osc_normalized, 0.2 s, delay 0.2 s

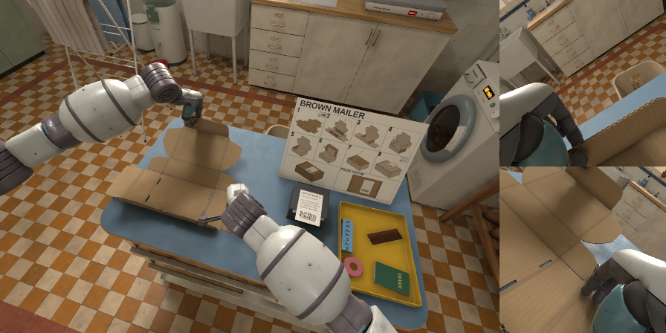R 649 -153 22, 1 0 -100, 96 27 1, 95, tips 21 0 154, 30 116 154, 6 116 154. L 922 94 125, -3 0 -100, -100 2 3, 0, tips 24 -48 133, 28 -66 135, 9 -56 78. Base. Camera 309 -257 730, 60 12 -79, 26 -97 5

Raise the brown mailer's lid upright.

[0.000, 0.000, 0.000, 0.000, 0.000, 0.000, -0.70, 0.000, 0.000, 0.000, 0.000, 0.000, 0.000, 0.000, 0.000, 0.000, 0.005, -0.003, -0.001, 0.000, 0.009, -0.001, 1.00, 0.000, 0.000, 0.000, 0.000, 0.000, 0.000, 0.000, 0.000, 0.000, 0.000, 0.000, 0.000]
